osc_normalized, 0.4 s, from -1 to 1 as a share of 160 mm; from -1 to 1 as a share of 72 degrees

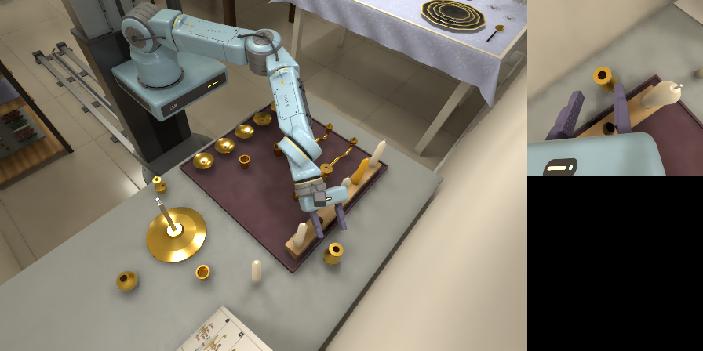R 858 -100 90, 74 -38 -56, -45 -89 1, 47. Camera 941 -390 684, -39 42 -82, 72 70 2

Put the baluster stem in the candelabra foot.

[0.157, -0.070, -0.110, 0.000, 0.000, 0.000, -0.31]
